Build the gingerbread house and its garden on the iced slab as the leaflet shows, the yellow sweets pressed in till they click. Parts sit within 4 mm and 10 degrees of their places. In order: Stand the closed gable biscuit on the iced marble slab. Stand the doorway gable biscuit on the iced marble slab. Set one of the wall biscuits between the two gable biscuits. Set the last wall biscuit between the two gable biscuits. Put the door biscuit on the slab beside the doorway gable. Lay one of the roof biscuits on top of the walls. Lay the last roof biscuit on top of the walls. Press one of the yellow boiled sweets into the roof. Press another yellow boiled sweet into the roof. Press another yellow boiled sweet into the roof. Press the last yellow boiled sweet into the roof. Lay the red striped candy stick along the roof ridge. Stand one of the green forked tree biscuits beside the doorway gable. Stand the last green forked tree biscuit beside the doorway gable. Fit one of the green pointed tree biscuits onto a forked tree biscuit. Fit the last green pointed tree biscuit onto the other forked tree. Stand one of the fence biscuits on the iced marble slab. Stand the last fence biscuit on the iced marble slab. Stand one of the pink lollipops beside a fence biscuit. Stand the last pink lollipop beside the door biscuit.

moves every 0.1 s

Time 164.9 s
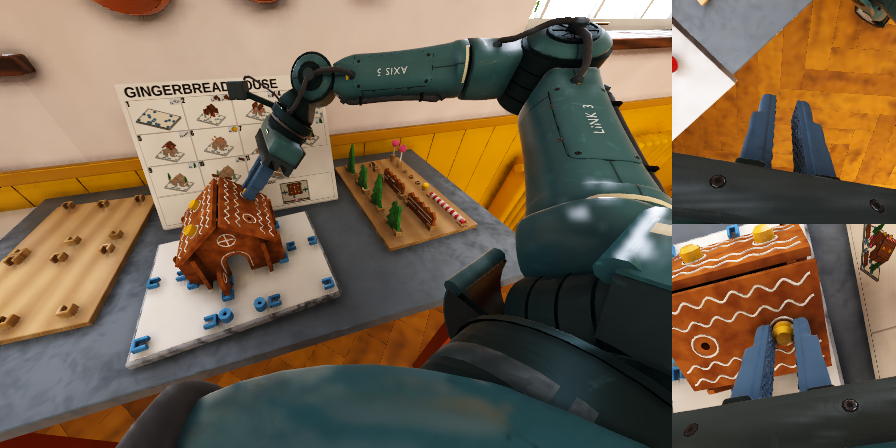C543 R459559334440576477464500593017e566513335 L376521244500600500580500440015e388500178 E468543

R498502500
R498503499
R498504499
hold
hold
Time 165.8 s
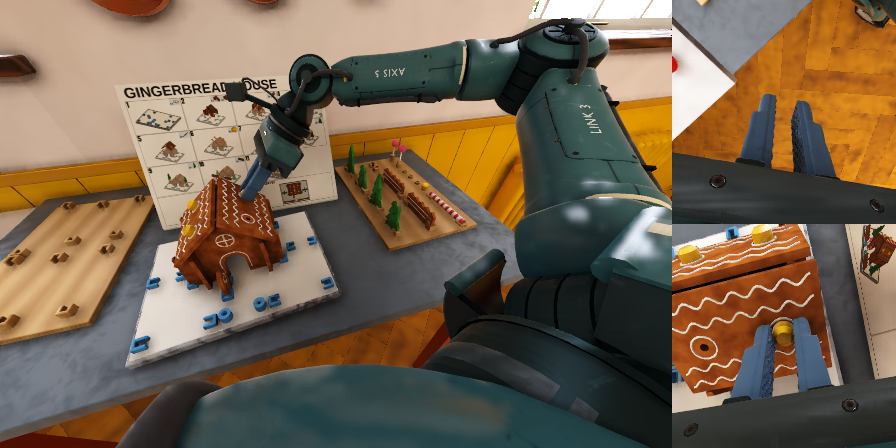C543 R458559334439576477464500593017e565513335 L375521244500600500580500440015e387500178 E468543

hold
hold
R499504499500500500500
R501500501500500500510
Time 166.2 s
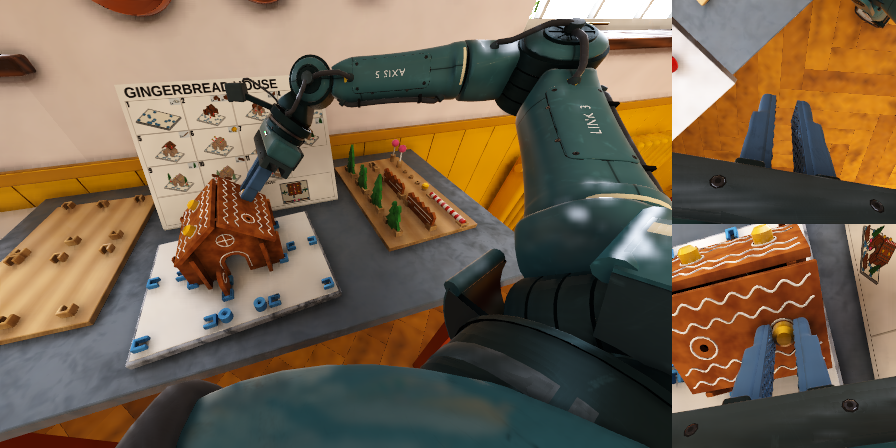C543 R458559334439576477465499594017e566513335 L376521244500600500580500440015e388500178 E468543

R501499501500500500509
hold
hold
hold
hold
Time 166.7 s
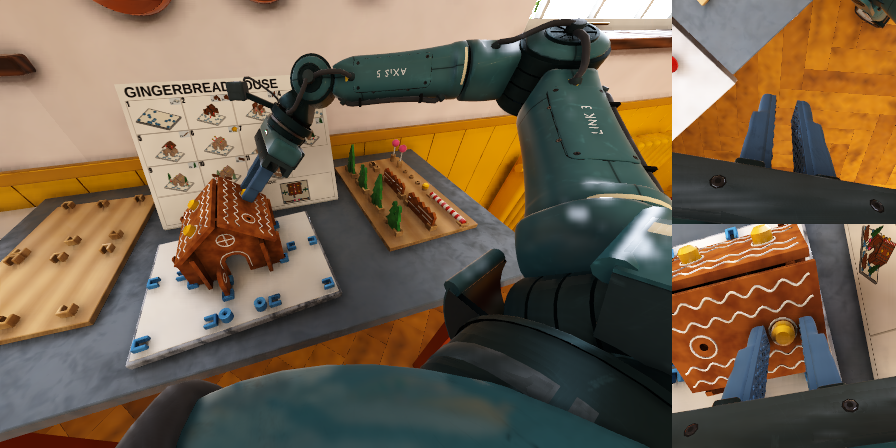C543 R458559334439576477465499594026e566513335 L376521244500600500580500440015e388500178 E468543

R507493502
R515486506500502499500
R528489512499507495500
R539496518498511492500e526497489
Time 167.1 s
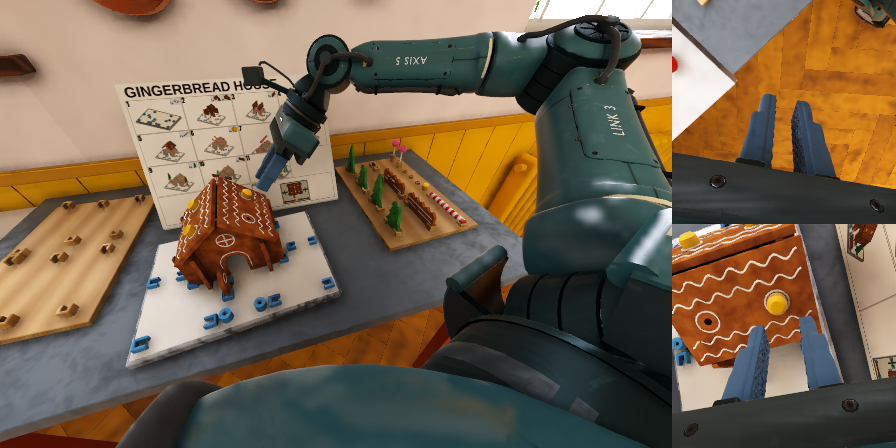C543 R467555338441579481471502596026e572512333 L376521244500600500580500440015e388500178 E468543

R546501522498513490500e529498487
R548503522498514489500e528502487
R548505522498515489500e526505487
R549506522498515489500e524505487
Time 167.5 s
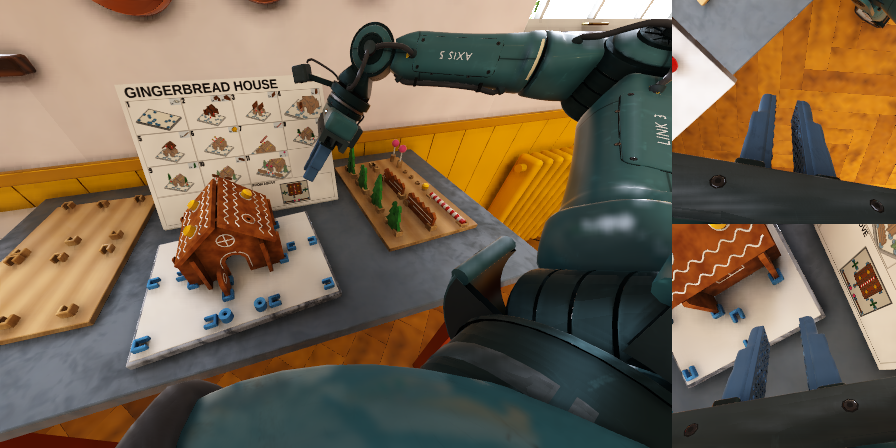C543 R488557348451586491494507600026e584513327 L375521244500600500580500440015e388500178 E468543

R549505522498514489500e522512490
R549506522498514489500e520516492
R549507522498514489500
R550506522498515489500
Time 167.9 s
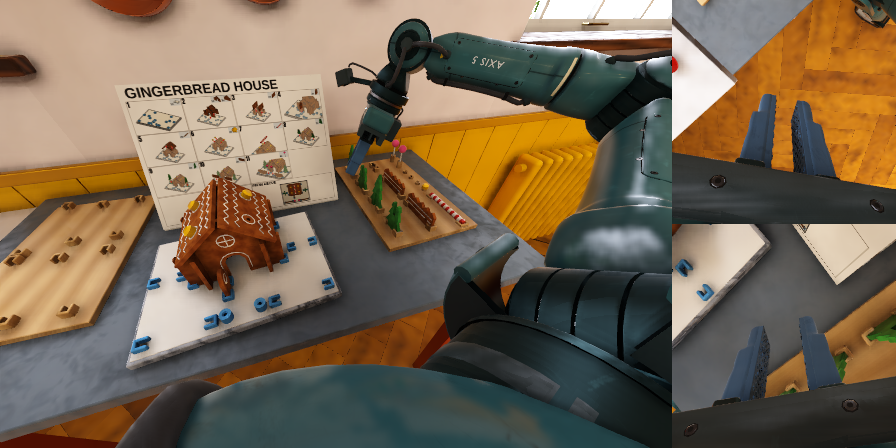C543 R510559358463593498517509598026e594519323 L376521244500600500580500440015e387500178 E468543

R550506522498515489500
R550507522498514489500
R549508522498514489500
R549509522498515489500
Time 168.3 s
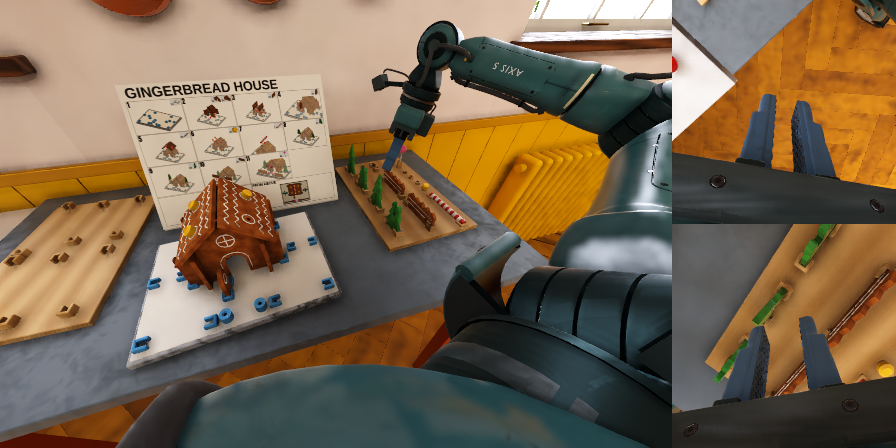C543 R531562368478597501540508592026e599524320 L376521244500600500580500440015e387500178 E468543

R550512521498515489500
R550515521498514489500
R548518520498514489500
R544522518498513490500
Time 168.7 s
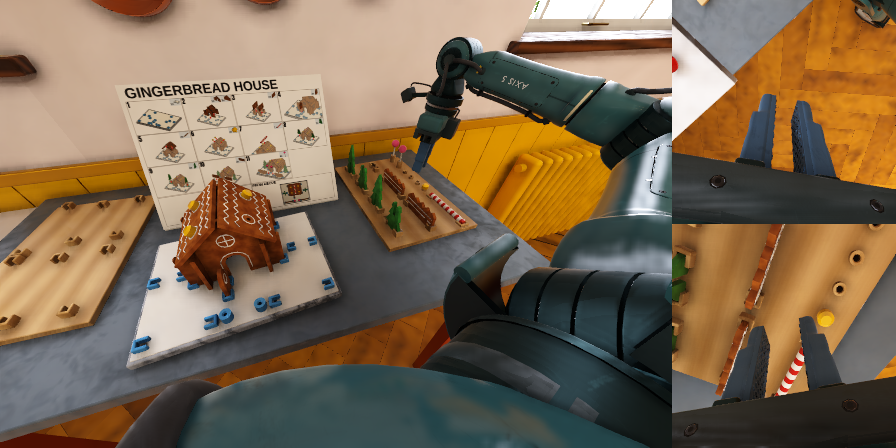C543 R552569377493600501560503580026e602528318 L376521244500600500580500440015e387500178 E468543

R533527514499509492500
R520527509500506495500
R510517504500503497500
hold
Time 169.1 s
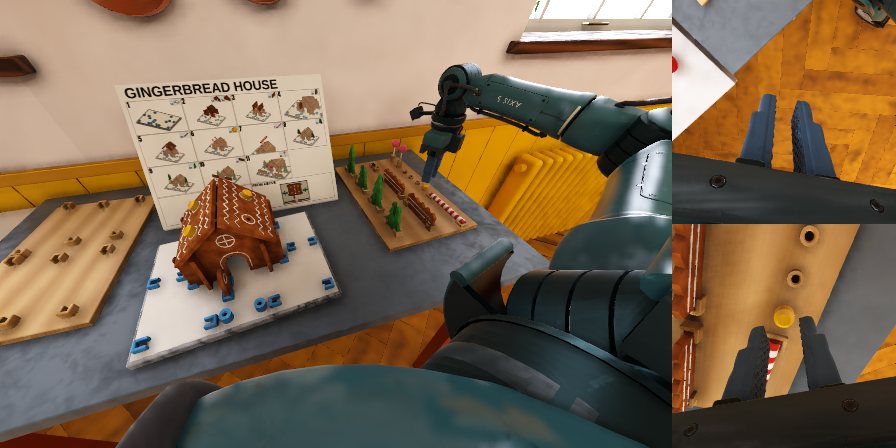C543 R560578381499600501566500575026e602531318 L376521244500600500580500440015e387500178 E468543

hold
hold
hold
R499507501
R499514502
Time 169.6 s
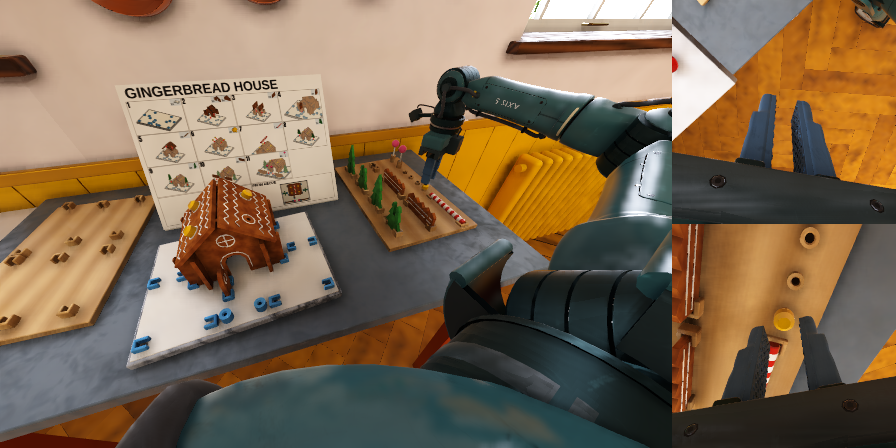C543 R560580381500600501566500576026e602531318 L376521244500600500580500440015e387500178 E468543

R499517502
R500514500e501507500
R500508500
hold
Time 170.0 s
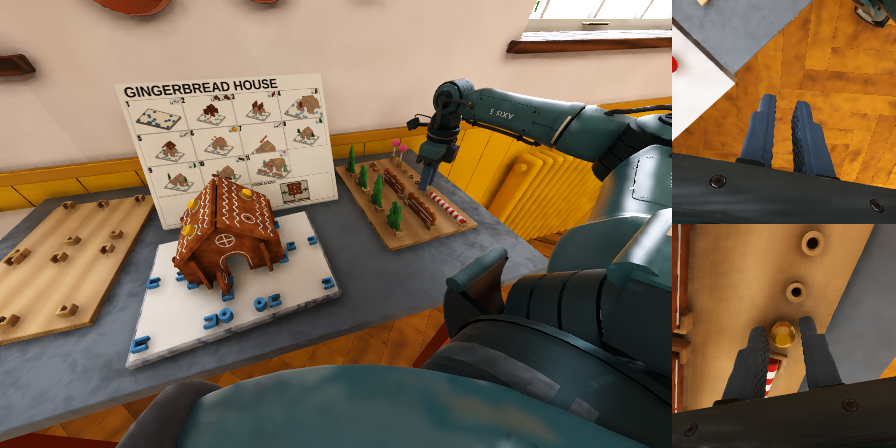C543 R560584381500600501566500576026e602533318 L376521244500600500580500440015e388500178 E468543

hold
hold
R500500500501500500487
hold
hold
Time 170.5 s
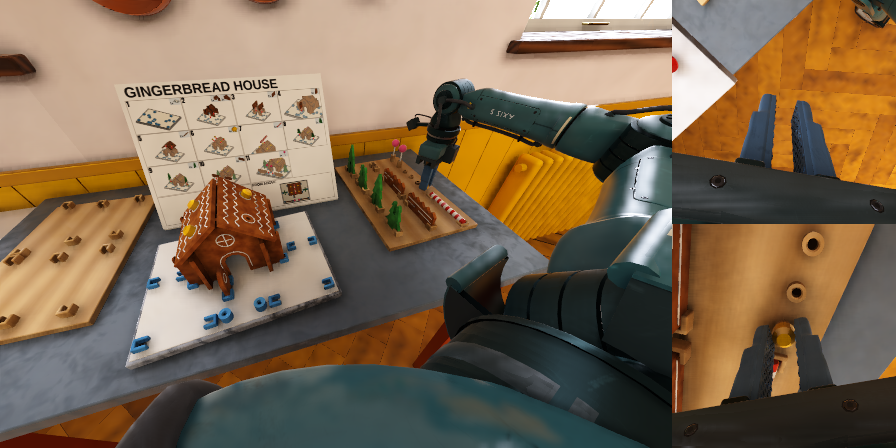C543 R559584381499600502565499576018e602533318 L376521244500600500580500440015e388500178 E468543

hold
R500495500
R500485499
R495474496499500501500
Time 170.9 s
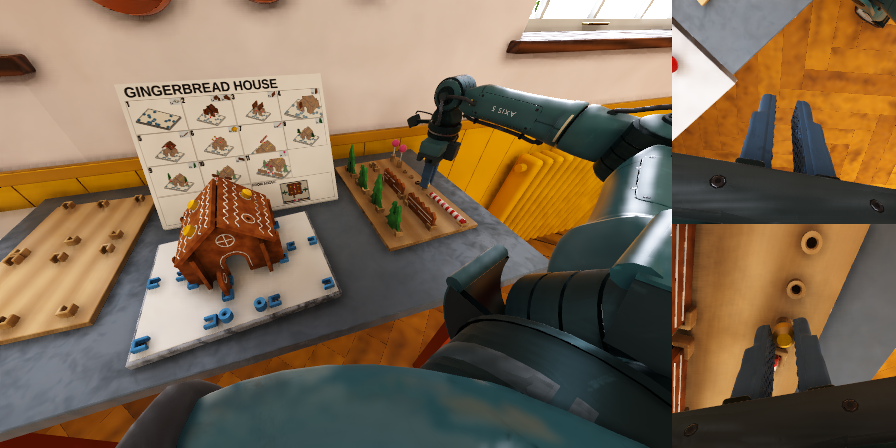C543 R560581381500600502566499576017e602532318 L376521244500600500580500440015e388500178 E468543

R487464491498502502500
R477463484497503504500
R466468478495505506500
R459475474494506507500
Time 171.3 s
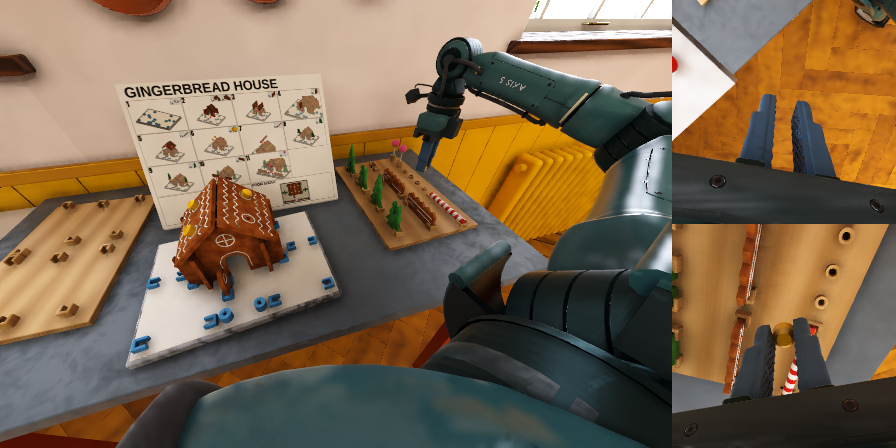C543 R550566374494600497569506572017e601529319 L376521244500600500580500440015e388500178 E468543

R456481471494506508500
R455486470494506509500
R453490469494507509500e494492504
R452492469494507509500e494492504
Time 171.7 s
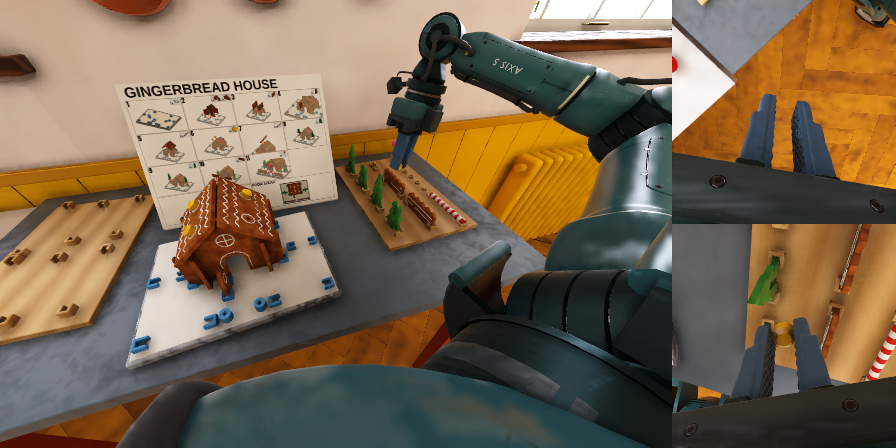C543 R530560361481598490574521564017e598526321 L376521244500600500580500440015e388500178 E468543

R453494469494507509500e492492505
R453496469493507509500
R452496470493507509500
R452496470494507510500
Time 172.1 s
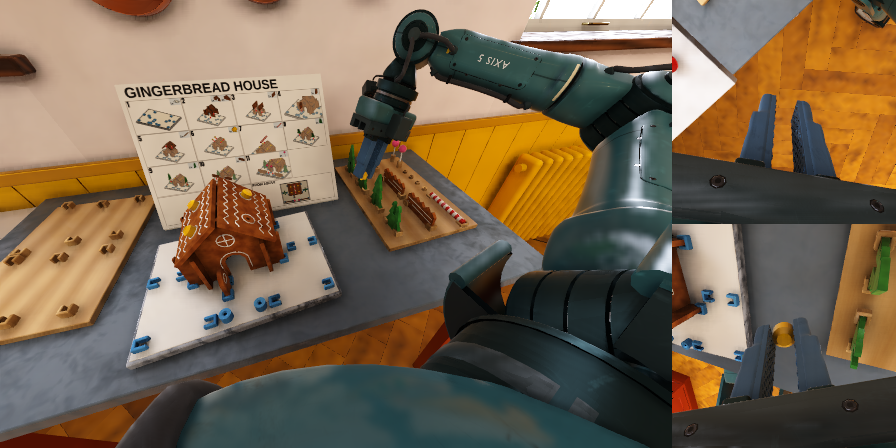C543 R510557346468593483576536553017e594523324 L376521244500600500580500440015e388500178 E468543

R452496469494507510500
R452496469494507509500e485490508
R451497470494507509500e484488508
R451497470494507510500e481489509
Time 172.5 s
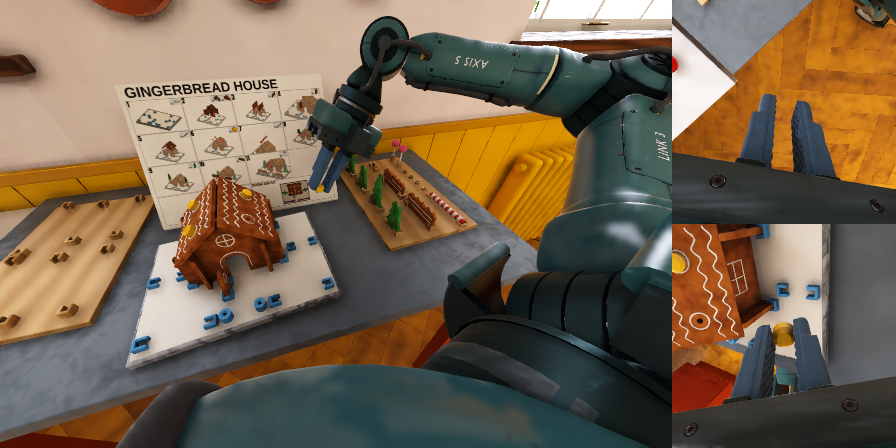C543 R489556332454586479576551541017e587518328 L376521244500600500580500440015e388500178 E468543

R452497470494507510500
R457499473494506509500
R464502478495505507500
R475503486497504505500
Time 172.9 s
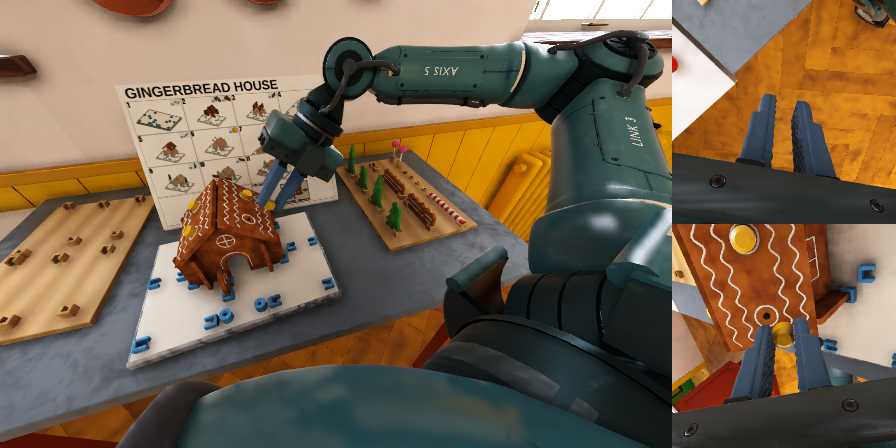C543 R471556320442578476572562530017e578515332 L375522244500600500580500440015e387500178 E468543

R489502494
hold
R500500501
hold
hold
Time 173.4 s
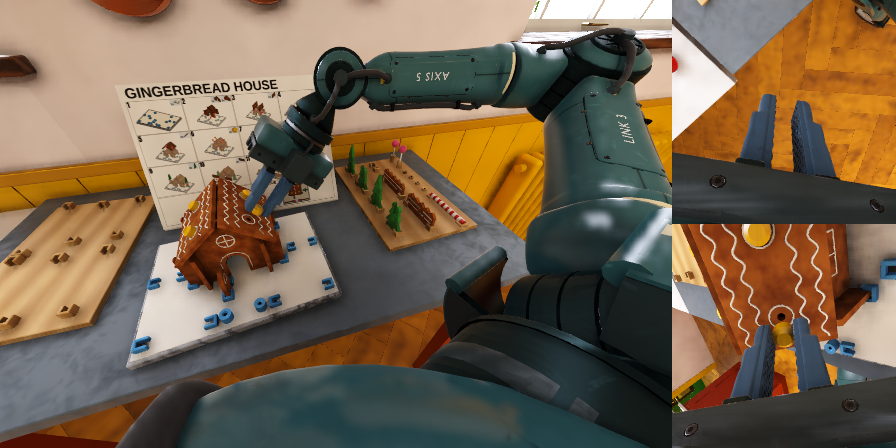C543 R468556318440577476571564528017e576515332 L376522244500600500580500440015e387500178 E468543

R499500501
R498499502
R498499503500501501500
R499500502
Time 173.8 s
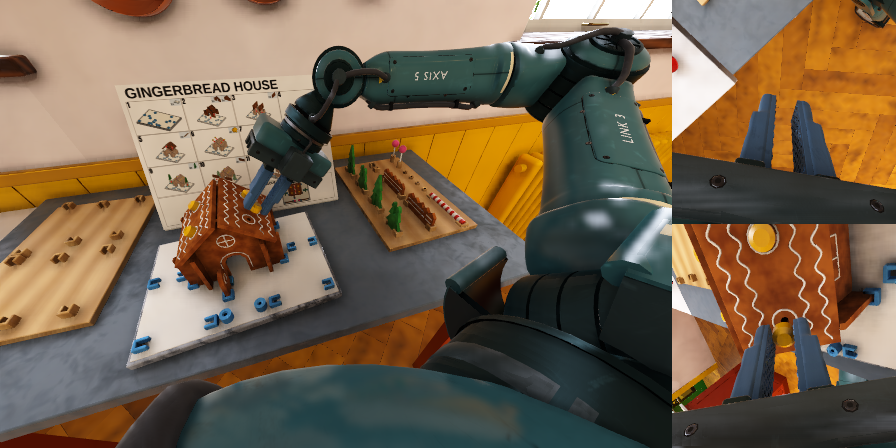C543 R467556319439576477571565527017e576515332 L376522244500600500580500440015e387500178 E468543

R498502501
R496505499
R495506498
R496506498
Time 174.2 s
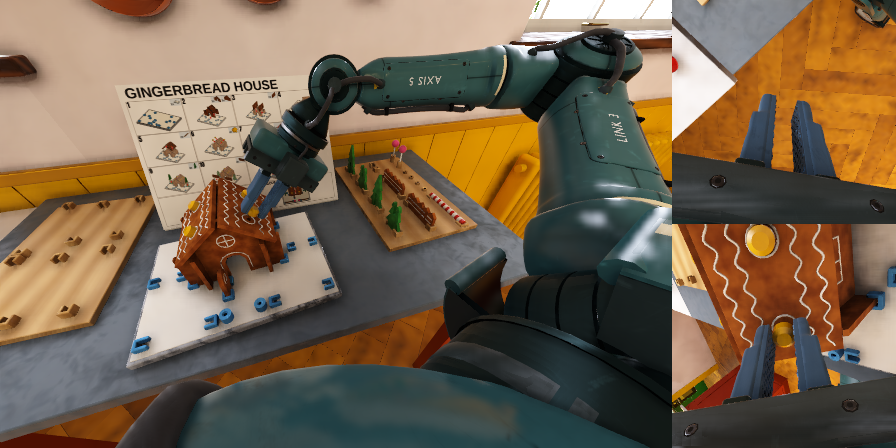C543 R466558319439576477571565527017e575515333 L376522244500600500580500440015e387500178 E468543

R497504499
R497504499
R497504499
R498504498
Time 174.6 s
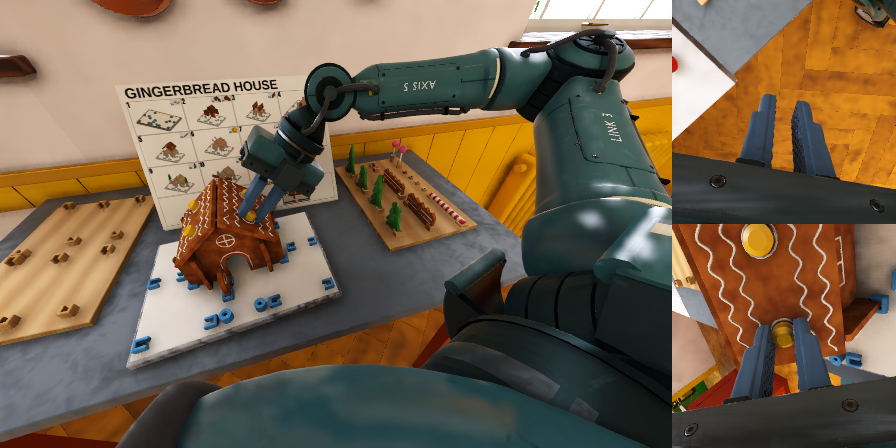C543 R464560318439576477571565527017e573515334 L376522244500600500580500440015e387500178 E468543

R498503499
R497503499
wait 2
R497504499
R496505498
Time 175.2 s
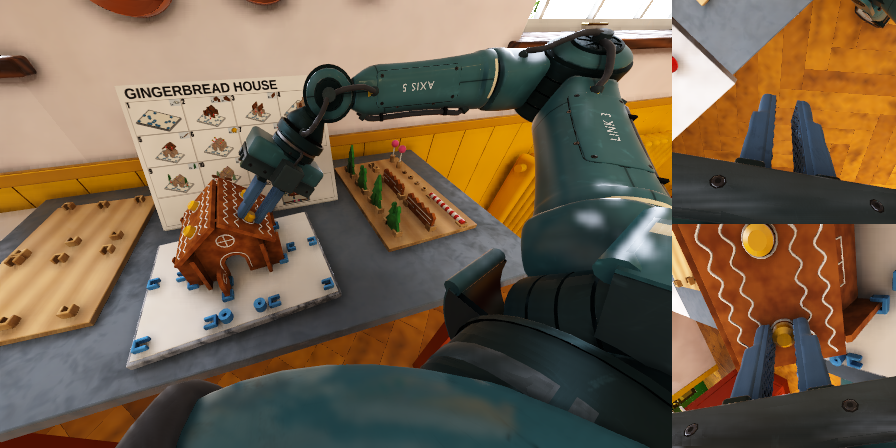C543 R464560318439576477571565527017e572515334 L375521244500600500580500440015e387501178 E468543

R496506498
R495506498
R495506498
hold
hold
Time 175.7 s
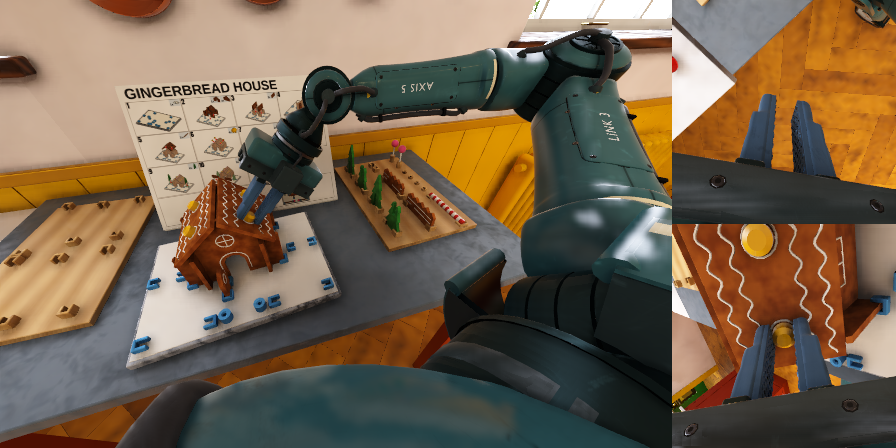C543 R464560318439576477571565527017e572515334 L375521244500600500580500440015e387501178 E468543

R498503499
R500500500500500500510
R500500500500500500509
hold
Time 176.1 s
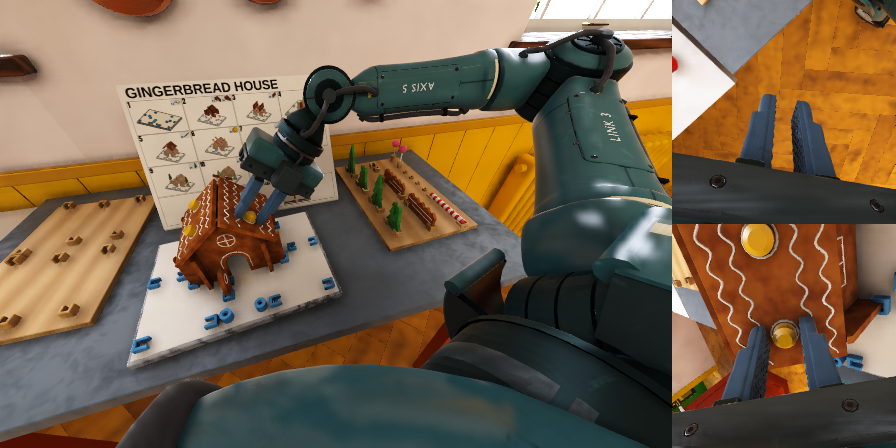C543 R464560318439576477571565528026e573515334 L376522244500600500580500440015e387500178 E468543

hold
R500499501
Re501496498
hold
hold
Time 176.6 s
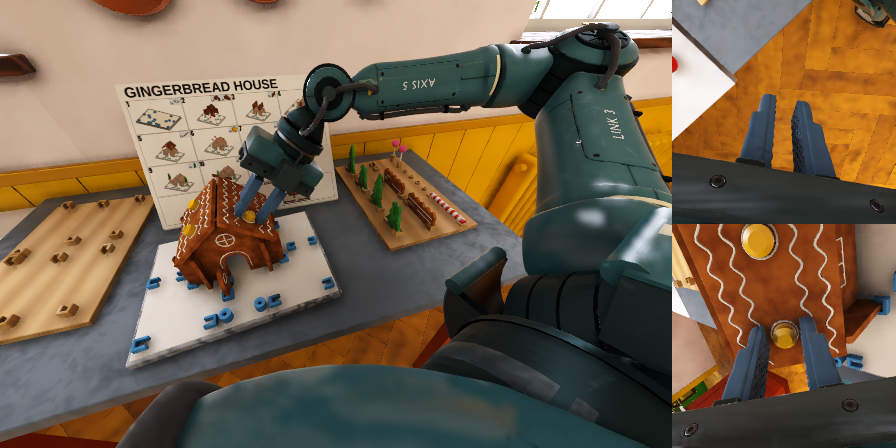C543 R464559318439576477571565527026e573514333 L376521244500600500580500440015e388500178 E468543

hold
R506493502
R514486505501500500494
R525487509501500498500
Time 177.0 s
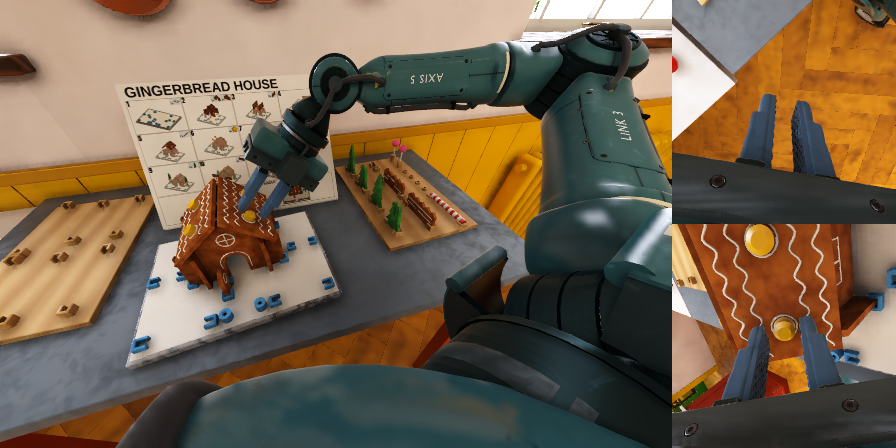C543 R467556319439576478571565528026e576514332 L376521244500600500580500440015e388500178 E468543

R534493512502501495500
R541501516503501492500
R547507518503500490500
R549510519503500490500
